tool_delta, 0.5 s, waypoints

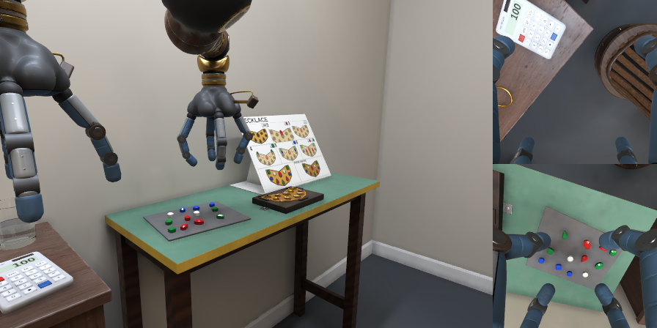R -79 144 796, 0 100 0, -96 0 -26, 94, tips 0 -57 179, 56 0 179, 0 57 179, -57 0 179. L -282 100 379, 0 100 0, 78 0 63, 195, tips 0 110 179, 110 0 179, 0 -110 179, -110 0 179. Camera 323, 0 20 98, 100 0 0

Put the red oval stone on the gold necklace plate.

R498508511500500497463t500521500i480500500m500481500r519500500 L500500500500500500500
